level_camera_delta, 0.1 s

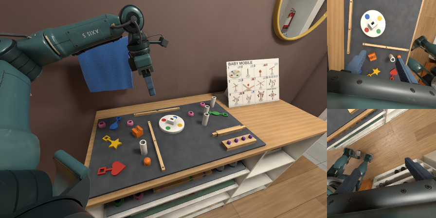R 427 127 103, -1 100 8, 100 0 3, 110. L -49 205 428, 19 98 4, 21 0 -98, 73. Base. Head 28 36. Camera 1326, 0 58 81, 100 0 0

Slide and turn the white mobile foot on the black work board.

R500500500 L519544528501523492482 B500500500 E499500
